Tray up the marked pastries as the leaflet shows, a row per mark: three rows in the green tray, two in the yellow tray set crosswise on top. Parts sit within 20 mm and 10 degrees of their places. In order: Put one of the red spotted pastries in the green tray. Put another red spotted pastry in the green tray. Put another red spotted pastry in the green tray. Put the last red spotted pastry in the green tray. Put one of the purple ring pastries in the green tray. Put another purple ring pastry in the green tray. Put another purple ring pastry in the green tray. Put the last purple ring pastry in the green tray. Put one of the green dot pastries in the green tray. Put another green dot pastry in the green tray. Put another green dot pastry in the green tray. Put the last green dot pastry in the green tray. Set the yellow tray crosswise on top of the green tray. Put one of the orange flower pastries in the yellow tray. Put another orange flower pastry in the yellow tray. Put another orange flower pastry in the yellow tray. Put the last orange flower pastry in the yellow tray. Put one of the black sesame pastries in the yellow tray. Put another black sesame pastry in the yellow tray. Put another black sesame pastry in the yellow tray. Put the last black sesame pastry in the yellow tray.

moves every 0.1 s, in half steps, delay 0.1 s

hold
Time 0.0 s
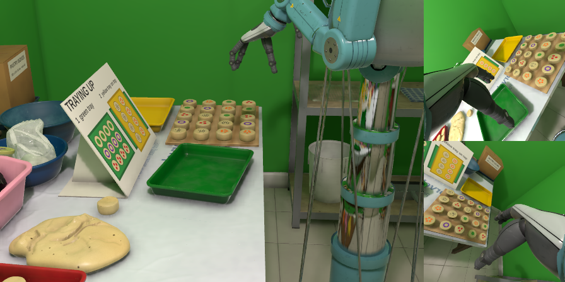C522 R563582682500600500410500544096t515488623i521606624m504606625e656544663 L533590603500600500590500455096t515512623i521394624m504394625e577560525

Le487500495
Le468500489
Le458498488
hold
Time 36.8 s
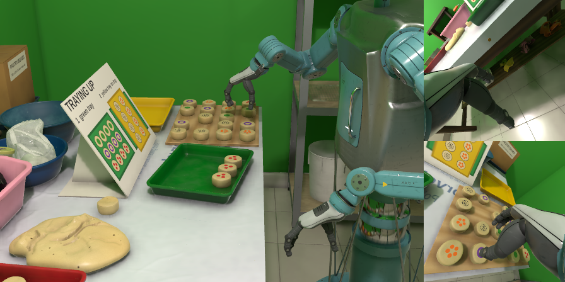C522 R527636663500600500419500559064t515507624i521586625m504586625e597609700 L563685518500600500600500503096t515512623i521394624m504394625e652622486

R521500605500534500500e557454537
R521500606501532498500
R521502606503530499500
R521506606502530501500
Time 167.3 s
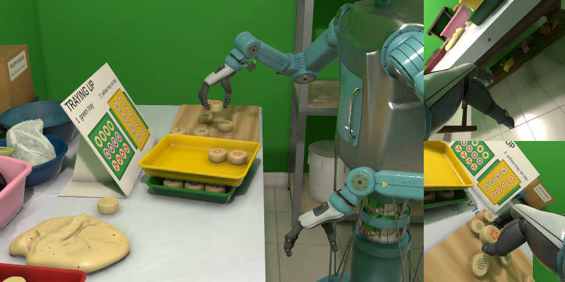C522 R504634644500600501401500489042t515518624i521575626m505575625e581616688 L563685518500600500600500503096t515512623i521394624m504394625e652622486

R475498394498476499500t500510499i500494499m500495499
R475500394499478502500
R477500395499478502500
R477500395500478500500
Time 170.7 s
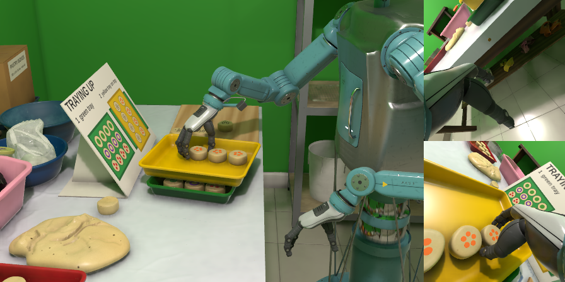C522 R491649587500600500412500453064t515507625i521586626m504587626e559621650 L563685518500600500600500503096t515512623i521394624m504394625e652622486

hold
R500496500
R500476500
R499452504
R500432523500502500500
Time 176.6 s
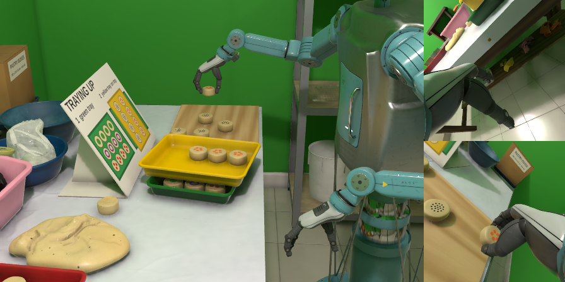C522 R498637711500600500400500506044t515516624i521574625m504575625e592603703 L563685518500600500600500503096t515512623i521394624m504394625e652622486

R481470401500486500500
R481488394500486500500
R482498392498486499500
R480500392498484499500
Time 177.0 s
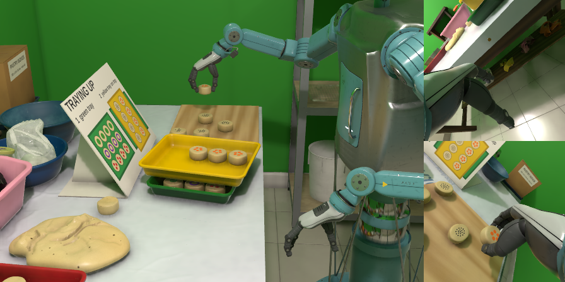C522 R494634688500600500400500496042t515516624i521573625m504574625e587605700 L563685518500600500600500503096t515512623i521394624m504394625e652622486

R480500392500484500500
R482500392499484502500t501510499i500495499m500495499
R482500392499484502500
R480500392498484499500
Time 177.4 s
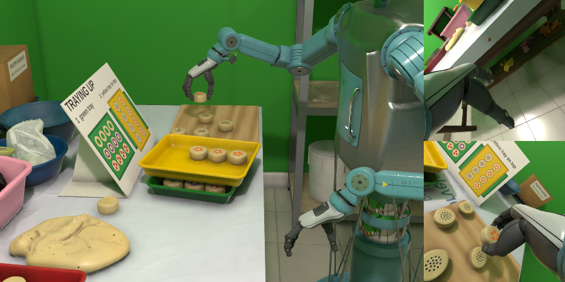C522 R490634665500600500401500484041t516517624i521573625m504573625e579610693 L563685518500600500600500503096t515512623i521394624m504394625e652622486

R480498392498484499500
R482500392500482500500
R482500392500482500500
R480500392500484500500
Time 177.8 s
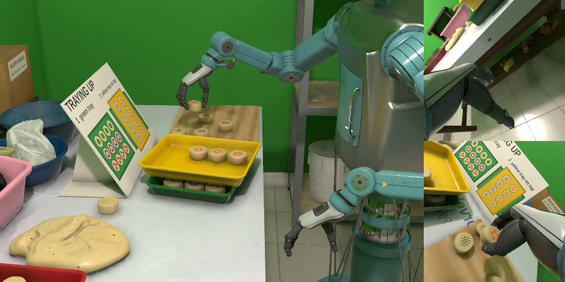C522 R486634642500600500404500472040t516518624i521573625m504573625e569613682 L563685518500600500600500503096t515512623i521394624m504394625e652622486

R480500392499486502500
R482498392497486501500
R482500392498486499500
R482500392500486500500
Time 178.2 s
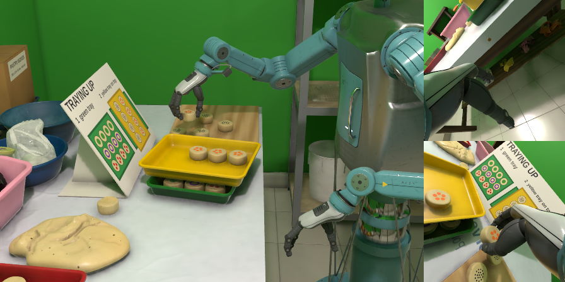C522 R482634621500600500407500463040t516518624i521573625m504573625e559614669 L563685518500600500600500503096t515512623i521394624m504394625e652622486

R482502392500486500500
R481504394499486502500
R484506406499488502500
R486508423499492502500
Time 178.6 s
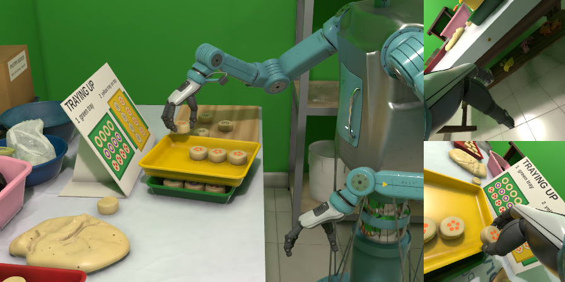C522 R478635597500600500411500454040t516518624i521573625m504573625e552612654 L563685518500600500600500503096t515512623i521394624m504394625e652622486

R490510448t499508499i499495500
R495512471
R498508487
hold
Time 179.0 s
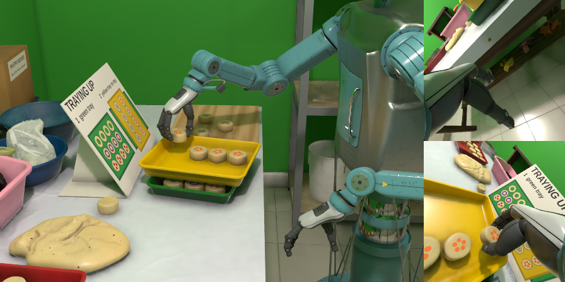C522 R477637591500600500412500453040t515518624i521572625m504573625e550612648 L563685518500600500600500503096t515512623i521394624m504394625e652622486

hold
hold
R502532501
R502562501
R502560501
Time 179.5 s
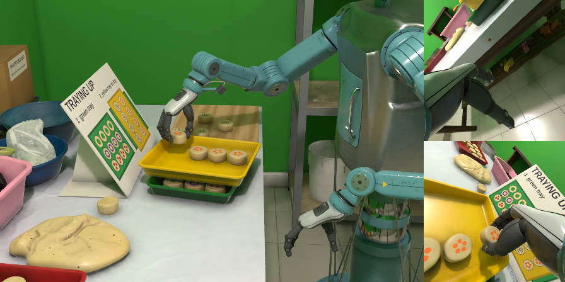C522 R477642591500600500412499453040t515518624i521572625m504573625e552614648 L563685518500600500600500503096t515512623i521394624m504394625e652622486

R500534500
R500516500
hold
hold
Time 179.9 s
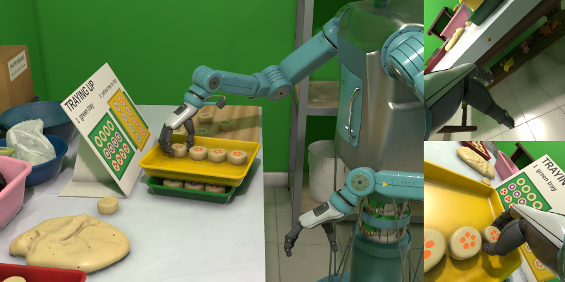C522 R477649591499600500412499453040t515518624i521572625m504573625e553616648 L563685518500600500600500503096t515512623i521394624m504394625e652622486

hold
Rt500504500i500498500m500498500
Rt500499500i500500501m500499500
Ri500501500m500501500
Rt500499500i500502500m500502500
Rt500499500m500503500
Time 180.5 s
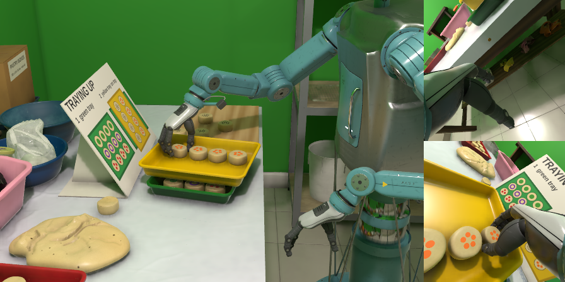C522 R477649591499600500412499453044t515516625i521574626m504575626e553616648 L563685518500600500600500503096t515512623i521394624m504394625e652622486

Rt500498500i500503500m500503500
Rt500492500i500509500m500508500
Rt500491500i500511500m500510500
Rt500494500
Ri500504499
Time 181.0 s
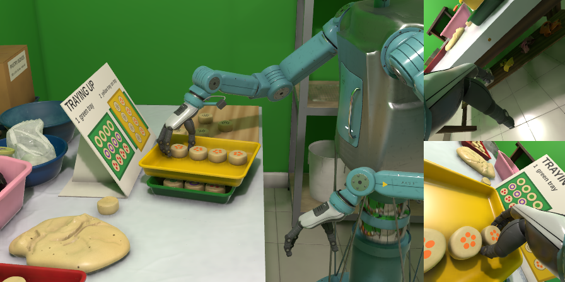C522 R477649591499600500412499453063t515508625i521585626m504585626e553616648 L563685518500600500600500503096t515512623i521394624m504394625e652622486

hold
hold
R500486500
R500462500
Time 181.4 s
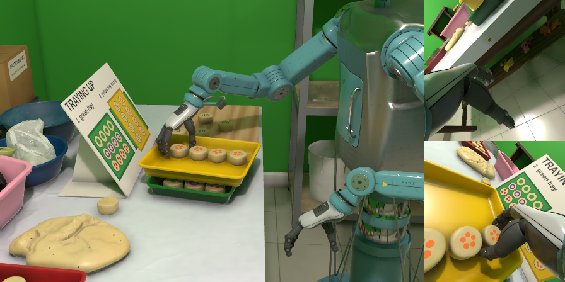C522 R477647591499600500412499453064t515507625i521586625m504586626e553615648 L563685518500600500600500503096t515512623i521394624m504394625e652622486

R504442512
R511430536
R518438563
R526462585501498498500
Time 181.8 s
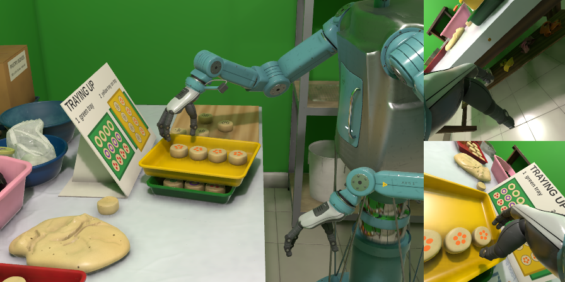C522 R479634598499600500412499453064t515507625i521586625m504586626e552613654 L563685518500600500600500503096t515512623i521394624m504394625e652622486

R529486599
R530498603
R532504604
R532512604
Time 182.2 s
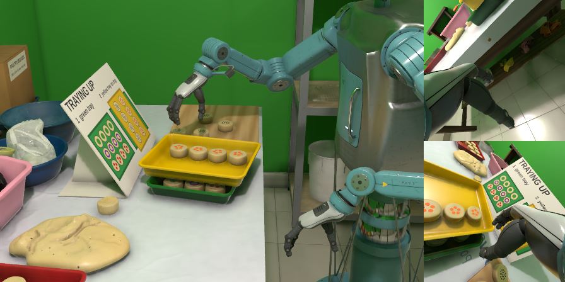C522 R486633623499600500412499452064t515507625i521586625m504586626e560614670 L563685518500600500600500503096t515512623i521394624m504394625e652622486

R529524599
R527538594
R524550578
R517560555
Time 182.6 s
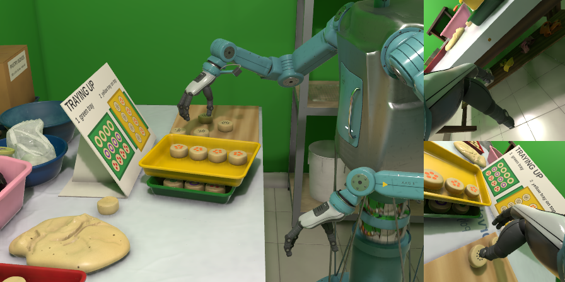C522 R492642641500600500412500452064t515507625i521586625m504586626e573615683 L563685518500600500600500503096t515512623i521394624m504394625e652622486

R509556530
R502540511
R501522503
R502510501
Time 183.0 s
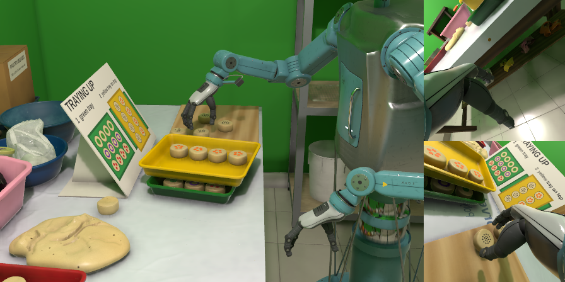C522 R493649644500600500412500452064t515507625i521586625m504586626e577617685 L563685518500600500600500503096t515512623i521394624m504394625e652622486

R500502500
hold
hold
R500524500t500498500i500502501m500503500
R500544500
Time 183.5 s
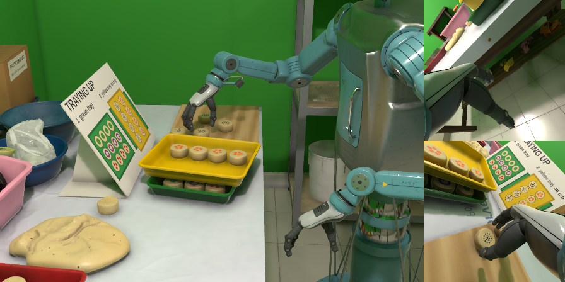C522 R493650644500600500412500452065t515507625i521586625m504586626e578617684 L563685518500600500600500503096t515512623i521394624m504394625e652622486

R500540500i500502500
R500520500
R500508500
hold
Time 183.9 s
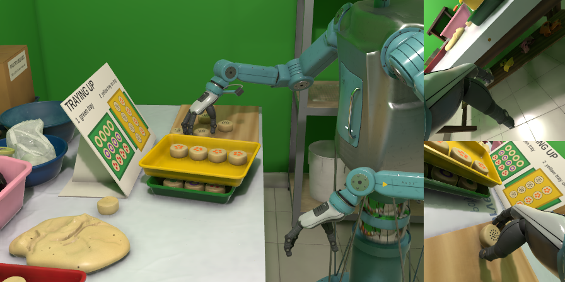C522 R493657644500600500412500452069t515505625i521589625m504589626e579619683 L563685518500600500600500503096t515512623i521394624m504394625e652622486

hold
hold
Rt501504500i500495500m500494500
Rt501510500i500489500m500489500
Rt500511500i500488500m500488500
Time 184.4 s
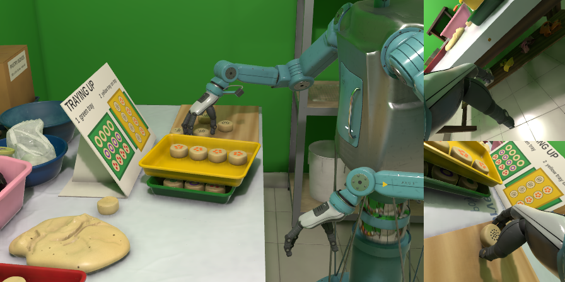C522 R493657644500600500412500452059t515509625i521584625m504583626e579619683 L563685518500600500600500503096t515512623i521394624m504394625e652622486

Rt500510500i500488500m500487500
Rt499500500i500488500
Rt500502500i500499500m500500499
Rt501508499i500500499m500501498
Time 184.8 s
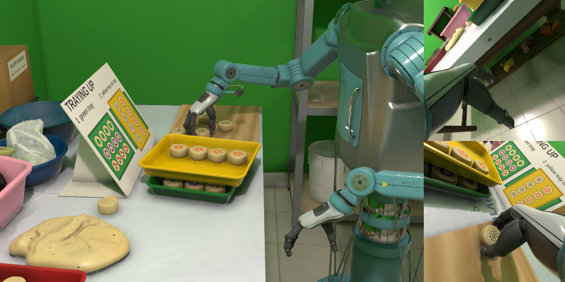C522 R493657644500600500412500452049t515512625i521575626m504576626e579619683 L563685518500600500600500503096t515512623i521394624m504394625e652622486

Rt501512499i500500499
R500486500t501509499
R500464500t500509499i500493499m501495500
R500438494m501494500
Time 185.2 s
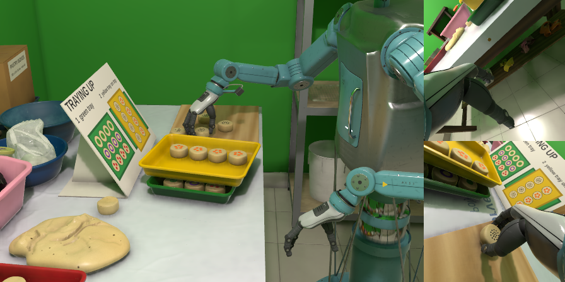C522 R493654644500600500412500452046t516516624i521577625m504577625e578618684 L563685518500600500600500503096t515512623i521394624m504394625e652622486

R502418482
R509416461t500509499m500495499
R516430436
R520454416
